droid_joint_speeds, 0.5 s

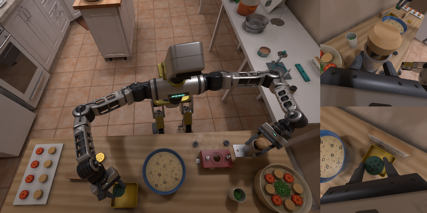R joints 110 68 -97 87 -74 73 -18, 528 -355 132, 40 30 -86, 60 -80 0, 53. L joints 118 82 -102 102 -43 66 -50, 441 283 192, 33 -75 -58, -91 -40 0, 51. Torso joints 319. Base. Camera 559 -128 911, -49 2 -87, 13 99 -5

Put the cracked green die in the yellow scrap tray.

[-0.06, 0.00, -0.13, -0.03, 0.01, -0.18, -0.06, 0.60, 0.00, 0.00, 0.00, 0.00, 0.00, 0.00, 0.00, 0.68, 0.000, 0.000, 0.000, 0.000]
